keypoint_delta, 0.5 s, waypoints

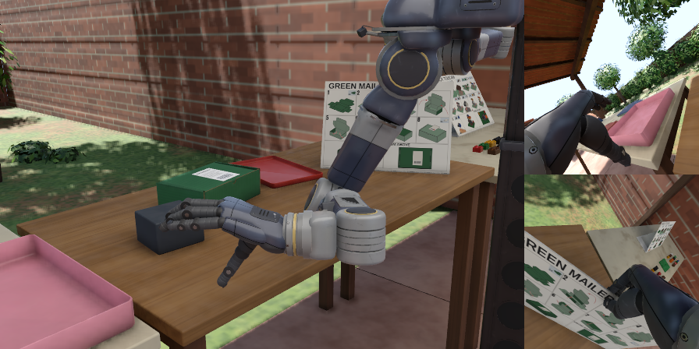R 416 203 1717, -4 99 -15, 24 15 96, 0, tips 16 39 124, 23 51 126, 5 52 124, -12 52 121, -28 54 109. L -102 312 683, -78 62 12, 61 79 -10, 96, tips 15 12 123, 21 -104 125, 4 -106 125, -13 -107 121, -28 -104 103. Base. Camera 1255, -1 28 96, 100 3 0

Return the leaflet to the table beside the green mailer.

R494451479504502512504500513t502527487i496482492m499495497r500498499l501499500 L500500500497497500503504499t500499500i500498500m500500500r500501500l500499499
